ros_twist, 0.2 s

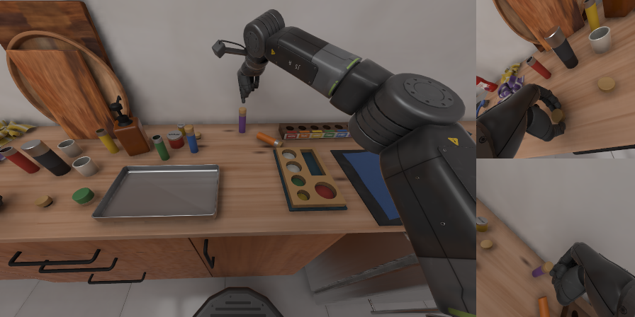R 690 -19 161, -1 0 -100, 98 21 -1, 0, tips 21 44 80, 17 48 125, 6 44 74, -10 40 66, -22 39 60. L 341 657 24, -1 0 -100, -97 -25 1, 29, tips 16 -24 125, 24 -68 125, 7 -68 125, -10 -40 66, -21 -39 60. Base. Head 0 37. Camera 145 3 410, 71 0 -71, 0 -100 0

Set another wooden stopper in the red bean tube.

right_twist: {linear: {x: 0.000, y: 0.000, z: 0.000}, angular: {x: 0.00, y: 0.00, z: 0.00}}
right_gripper: {position: 0.000}
right_thumb: {thumb_x: 0.000, thumb_y: 0.000, thumb_z: 0.000}
right_index: {index_x: 0.000, index_y: 0.000, index_z: 0.000}
right_middle: {middle_x: 0.000, middle_y: 0.000, middle_z: 0.000}
right_ring: {ring_x: 0.000, ring_y: 0.000, ring_z: 0.000}
right_little: {little_x: 0.000, little_y: 0.000, little_z: 0.000}
left_twist: {linear: {x: 0.000, y: 0.000, z: 0.000}, angular: {x: 0.00, y: 0.00, z: 0.00}}
left_gripper: {position: 0.020}
left_thumb: {thumb_x: -0.005, thumb_y: -0.014, thumb_z: 0.000}
left_index: {index_x: 0.000, index_y: 0.016, index_z: 0.000}
left_middle: {middle_x: 0.000, middle_y: 0.016, middle_z: 0.000}
left_ring: {ring_x: 0.000, ring_y: 0.000, ring_z: 0.000}
left_little: {little_x: 0.000, little_y: 0.000, little_z: 0.000}
cmd_vel: {linear: {x: 0.000, y: 0.000}, angular: {z: 0.00}}
head: {pan: 0.00, tilt: 0.00}
